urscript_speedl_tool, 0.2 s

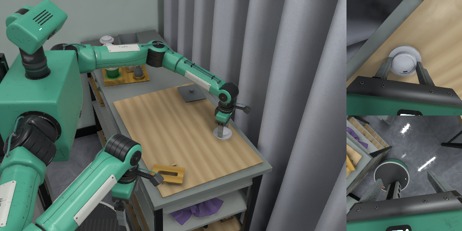R -121 821 619, -1 100 0, -19 0 -98, 110. L 235 1051 1201, 0 100 0, -48 0 -88, 59. Base. Camera 1080, 0 63 78, 100 -1 0

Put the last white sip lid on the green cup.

speedl(in_tool([0.000, 0.000, 0.000, 0.00, 0.00, 0.00]), a=5) # right
rq_move(0) # right
speedl(in_tool([-0.003, -0.002, -0.032, -0.02, -0.01, 0.00]), a=5) # left
rq_move(124) # left
set_base([0.000, 0.000, 0.00])
